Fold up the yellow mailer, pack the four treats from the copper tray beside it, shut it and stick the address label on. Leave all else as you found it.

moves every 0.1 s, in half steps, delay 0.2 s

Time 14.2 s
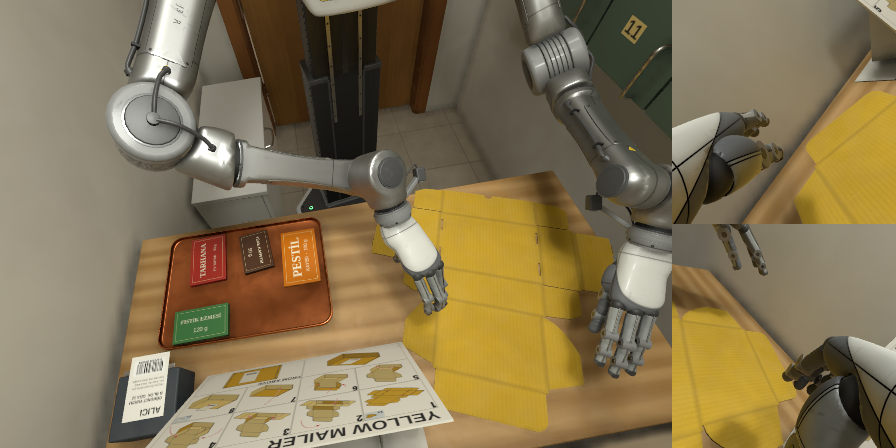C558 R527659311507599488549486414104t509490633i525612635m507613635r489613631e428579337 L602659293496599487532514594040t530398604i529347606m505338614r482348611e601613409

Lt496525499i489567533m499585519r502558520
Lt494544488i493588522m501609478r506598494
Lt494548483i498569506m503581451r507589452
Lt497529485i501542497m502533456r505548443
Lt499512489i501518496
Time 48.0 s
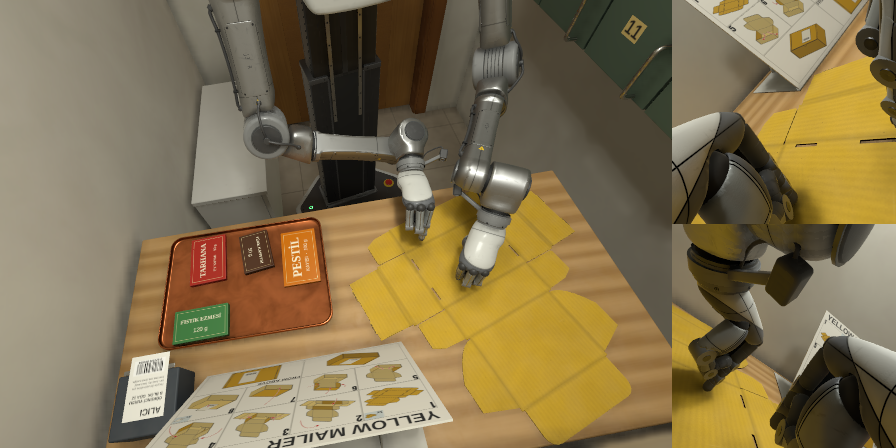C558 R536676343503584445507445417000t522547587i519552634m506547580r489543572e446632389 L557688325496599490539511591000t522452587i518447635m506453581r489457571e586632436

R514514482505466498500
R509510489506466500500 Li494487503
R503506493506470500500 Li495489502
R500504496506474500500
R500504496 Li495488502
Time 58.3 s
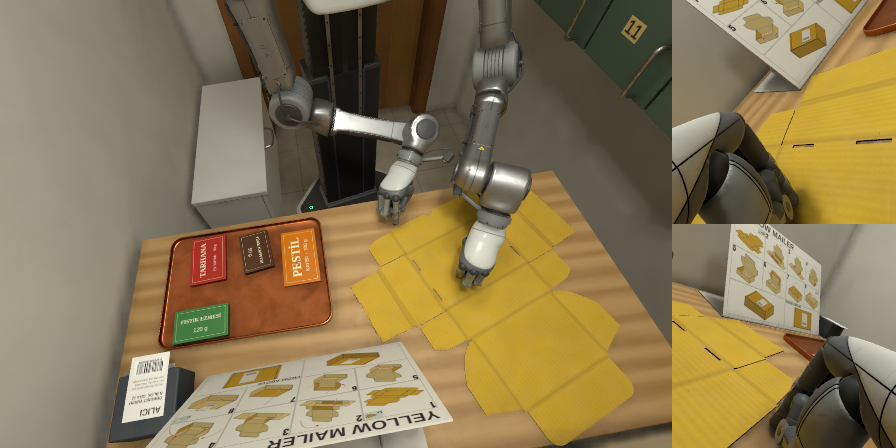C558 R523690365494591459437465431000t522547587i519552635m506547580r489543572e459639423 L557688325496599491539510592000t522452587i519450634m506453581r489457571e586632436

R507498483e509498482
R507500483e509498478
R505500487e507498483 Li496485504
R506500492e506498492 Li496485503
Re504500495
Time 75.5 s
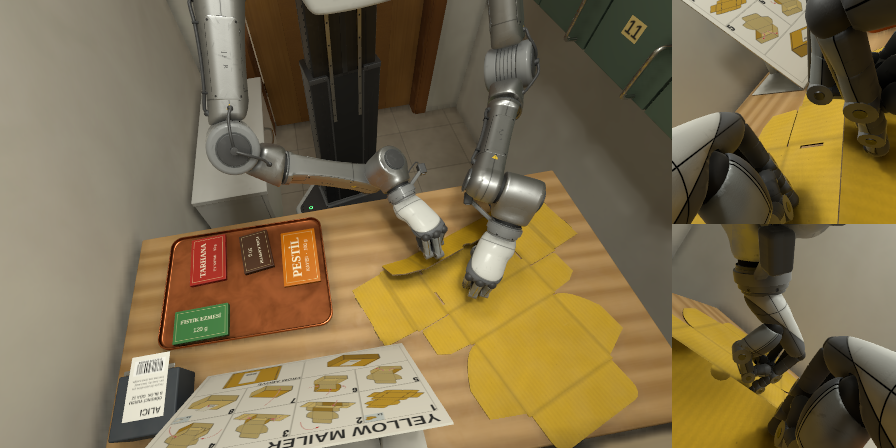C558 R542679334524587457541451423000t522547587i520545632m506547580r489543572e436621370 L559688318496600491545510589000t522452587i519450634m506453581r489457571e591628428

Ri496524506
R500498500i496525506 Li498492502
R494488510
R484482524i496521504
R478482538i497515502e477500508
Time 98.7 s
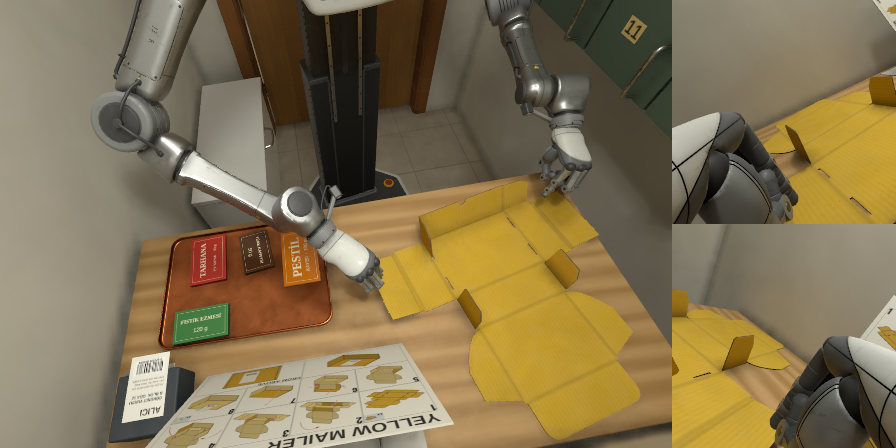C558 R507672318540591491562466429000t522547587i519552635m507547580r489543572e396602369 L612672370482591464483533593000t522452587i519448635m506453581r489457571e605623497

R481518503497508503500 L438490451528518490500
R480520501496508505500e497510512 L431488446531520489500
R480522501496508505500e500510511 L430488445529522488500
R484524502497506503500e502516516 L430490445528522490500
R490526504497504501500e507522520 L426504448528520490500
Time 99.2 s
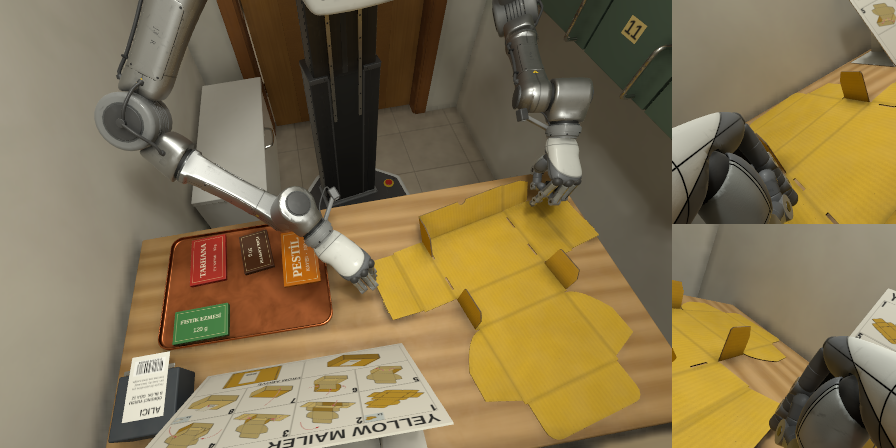C558 R503676318537592487559467427000t522547587i519550634m507547580r489543572e396604373 L600671360485598484498516599000t522452587i519448635m506453581r489457571e610626478

R494528504e509524519 L423522451525516491500
R497528503499502502500e513526521 L423544455518512494500
R500528504e515526521 L428566466
R501524503e516526519 L447570481
R503522503e517524518 L474560494
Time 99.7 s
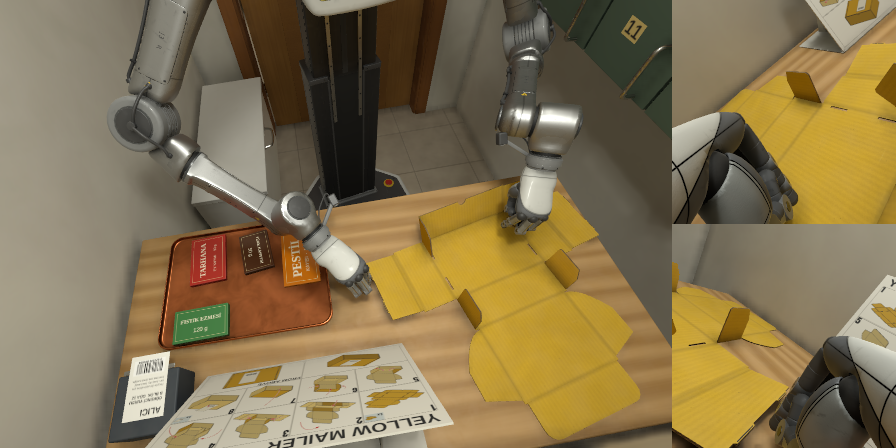C558 R501684319535593485557467425000t522547587i519550634m507547580r489543572e398610378 L580678348492599506513495599000t522452587i519448635m506453581r489457571e604629455

R503518503e514518514 L496544500
R503512503e511514509 L501534503
R504506502e507508505 L502526505500500500500
Re504504502 Li500497501
R502500501
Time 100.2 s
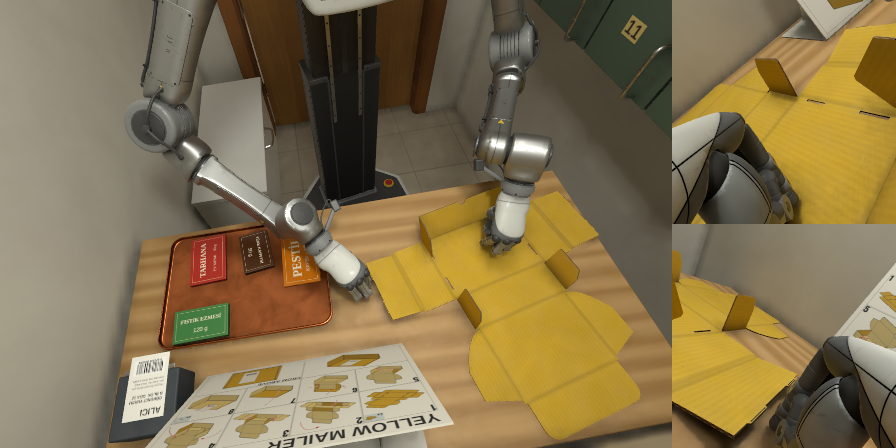C558 R501689319535593485557466425000t522547587i519550634m507547580r489543572e401615382 L575688345492600505513496599000t522452587i519452633m506453581r489457571e599631453

L502524512i499494502
hold
Li498492503
Li498491503
R504498500 L501524513
Li498490503
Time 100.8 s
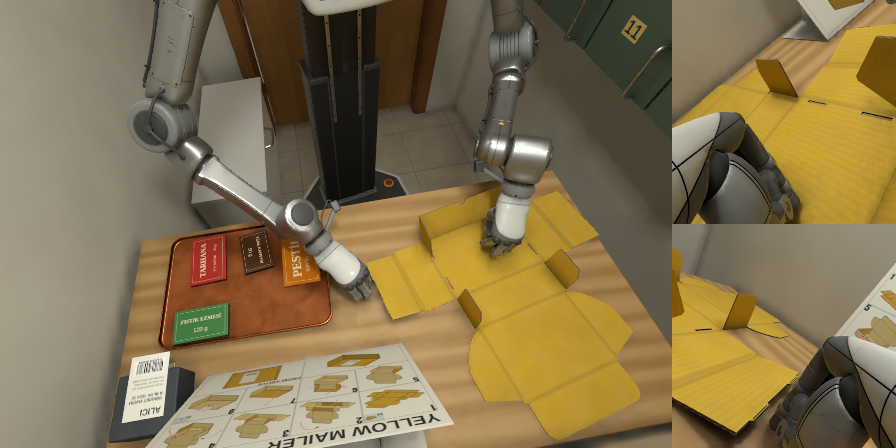C558 R502689319535593485557466425000t522547587i519550634m507547580r489543572e401615382 L575689345492600505513496599000t522452587i519453633m506453581r489457571e600631453

Li499492502
R502498501
Li498491503
R504498502
R511498500 Li498490503
R518498499 Li498488504
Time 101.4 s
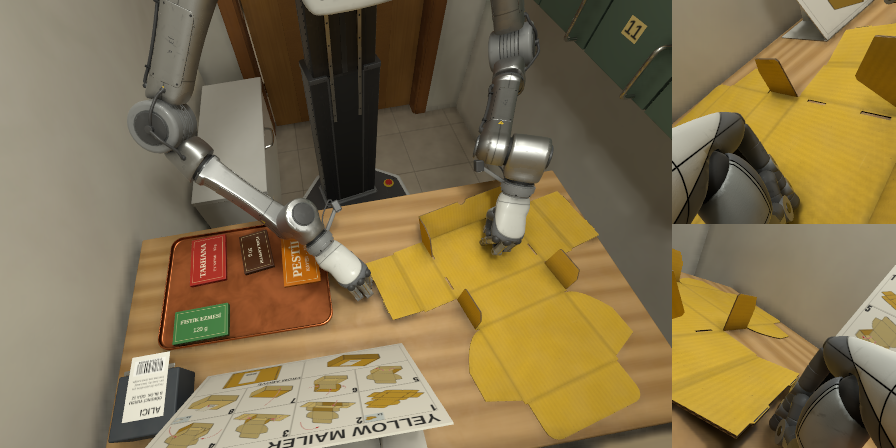C558 R502689319535593485557466425000t522547587i519550634m507547580r489543572e401615381 L575689345492600505513496599000t522453587i519453633m506453581r489457571e600631453

R519498501e512500487 Li497487504
R516498504e508498490 Li498488504
R511492505e503494488 Li497486504
R513484505i499502501e498488484 Li497485504
R515476506i499503501e497482477 Li497486504
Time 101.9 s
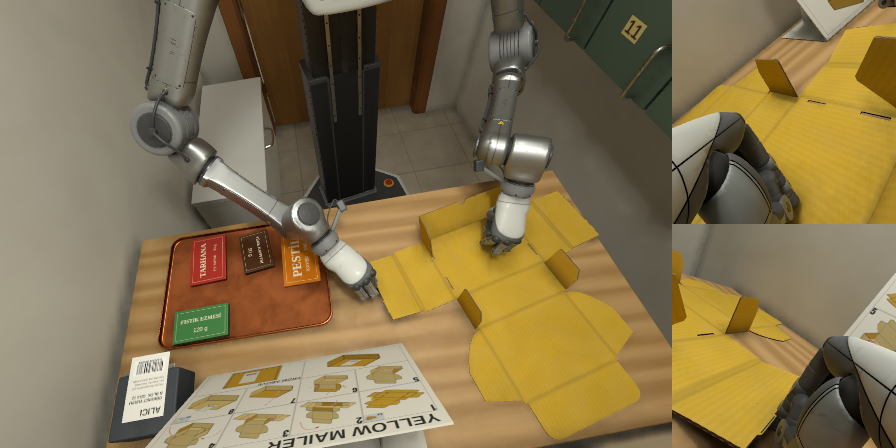C558 R505689319535593485557466425000t522547587i519550634m507547580r489543572e403614379 L575689345492600505513496599000t522453587i519452633m506453581r489457571e600631453

R517470507500500500500e494476472
R520464508i499504501e496474468 Li497486504
R524460510i499504501e498474467 Li497485504
R530460512e505476467
R531462513e508480469 Li497484505
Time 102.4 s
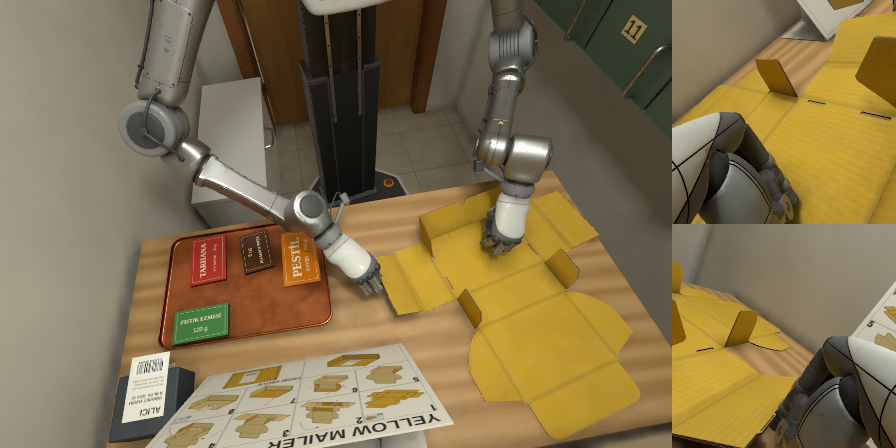C558 R508681320535592485557466425000t522547587i519550634m507547580r489543572e401609372 L575689345492600505513496599000t522452587i519451633m506453581r489457571e600631453

R535468514i499505502e513486473 Li497482505
R534476516e517492479 Li497485505
R526486511e514496486 Li497486504
Re507500494
Li498488504
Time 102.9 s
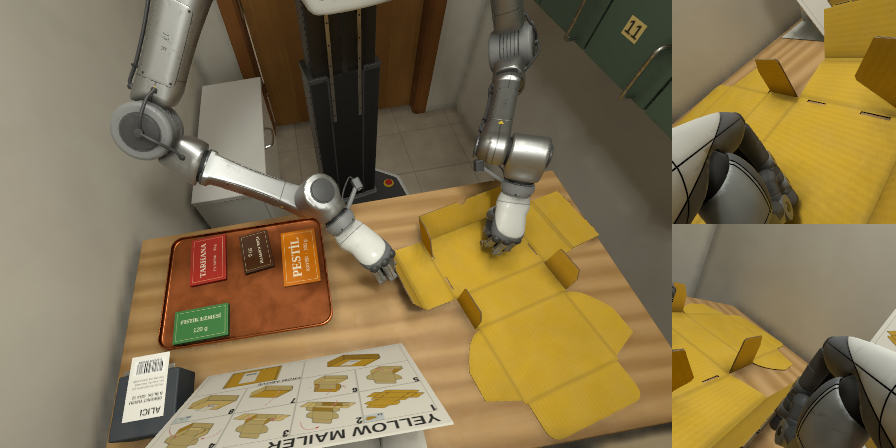C558 R516673323535592485557466425000t522547587i518552635m507547580r489543572e404605367 L575688345492600505513496599000t522452587i519451633m506453581r489457571e600631453

Ri499503501
R500500500 Li498489504
R488500493508504501500i500501500 Li498492503
R476498484516506502500 Li498491503
R470498479520508504500
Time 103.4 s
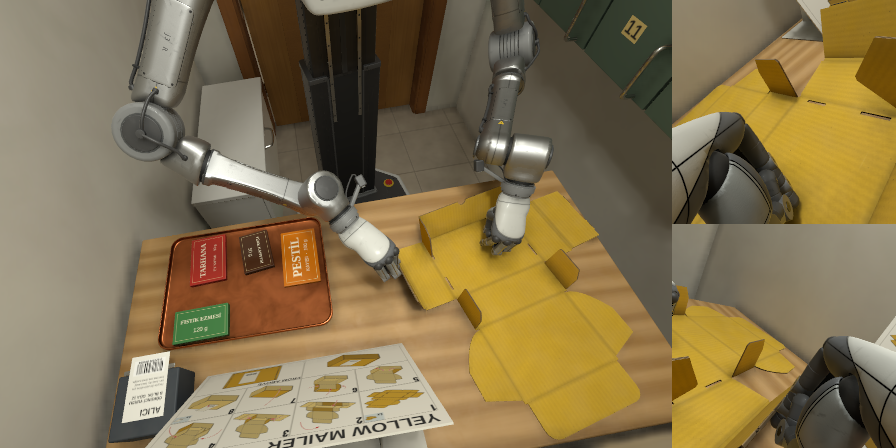C558 R516673323535593485557467425000t522547587i518554635m507547580r489543572e403605366 L575689345492600505513496599000t522452587i519452633m506453581r489457571e600631453

R468504478520508504500i499504501 Li498490503
R463528480515504500500i499505502 Li498489503
R458554481511502494500i500498500 Li498487503
R473570491509500489500i500497499e503550546 Li498489503
R498568499510500487500i501494498e520562551 Li498489503
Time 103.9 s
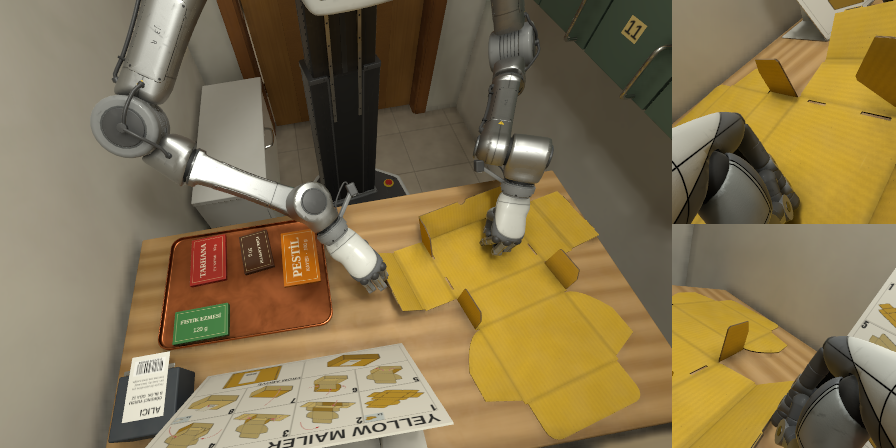C558 R507677318534594498553480418000t522547587i518558636m507547580r489543572e400601366 L575689345492600505513496599000t522453587i519453633m506453581r489457571e600631453

R526548511514500482500e531564550 Li498488503
R547524517519500475500i500498499e537558546 Li498487503
R558510522521500470500i500499500e542554541
R562504523521502470500 Li497486504
R558502522516502476500 Li497485504
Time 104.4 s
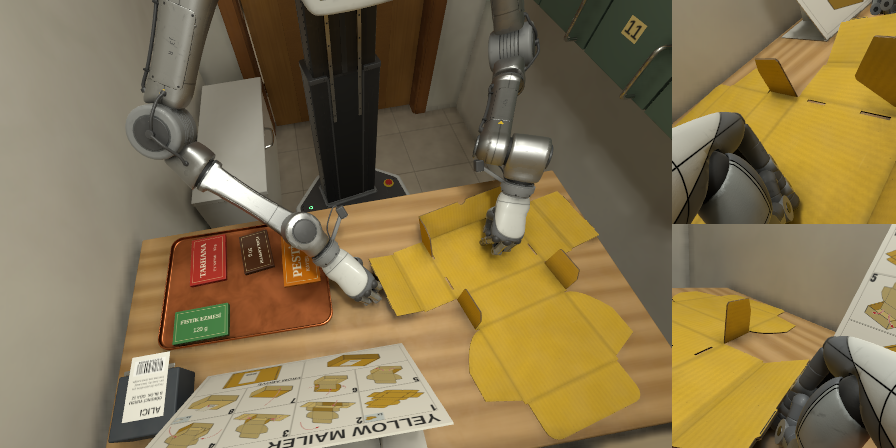C558 R511689320550586511550482415000t522547587i519551634m507547580r489543572e408616377 L575689345492600505513496599000t522453587i519452633m506453581r489457571e600631453

R556498521511500483500i500501500 Li497485504
R549490518506500490500 Li497484504
R545480516501500498500
R541460517494500510500
R539444516485500520500 Li497483504
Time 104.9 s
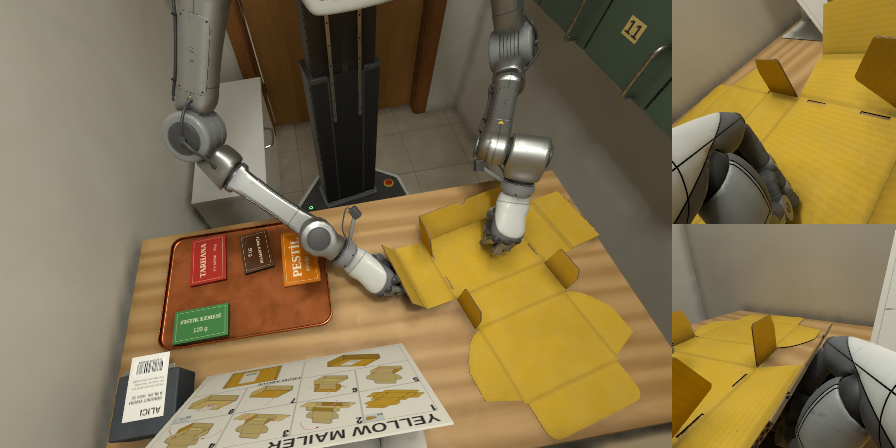C558 R525688325564574520546484413000t522547587i519549633m507547580r489543572e416622381 L575689345492600505513496599000t522453587i519452633m506453581r489457571e600631453

R543442517481500525500
R550450521480500527500i499504501e527438409 Li497483504
R552462521480500528500 Li497482504
R550468521480498528500
R534458516483498525500i499505502
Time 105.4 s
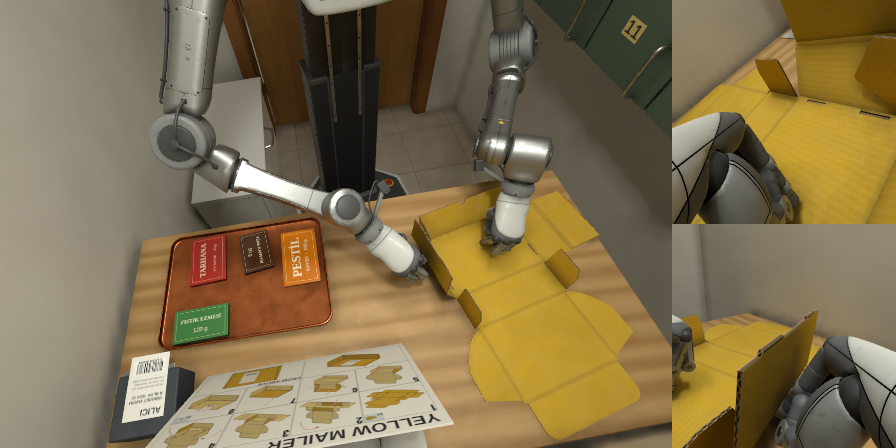C558 R536676330549587509549481415000t522547587i519549634m507547580r489543572e419610362 L575689345492600505513496599000t522453587i519452633m506453581r489457571e600631453

R514438508487500521500 Li497481505
R499418502491500516500i499505502e507440447
R494406500494500510500i499504501e498434447 Li497480505
R494404498e493436454 Li496480505
R494412498 Li496478505
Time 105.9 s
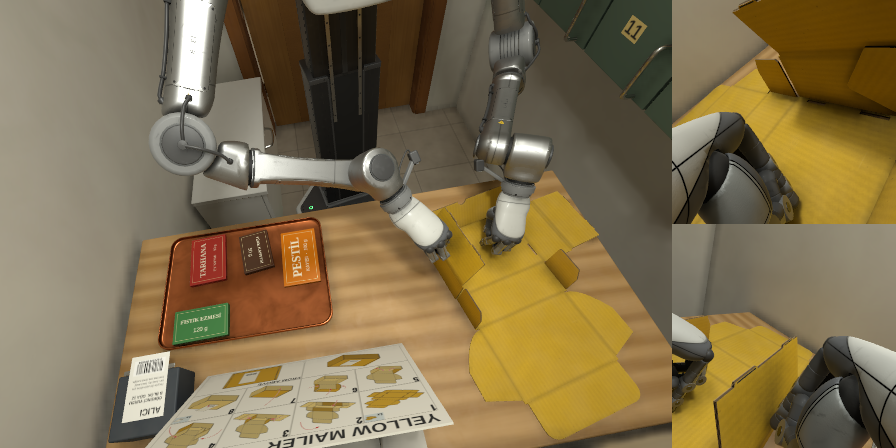C558 R541661332534594498553479418000t522547587i518553635m507547580r489543572e425598349 L575688345492600505513496599000t522452587i519451633m506453581r489457571e600631453

R496442498i500497499
Ri500498500 Li496477505
Ri500497499
Li496478505
Li496477505
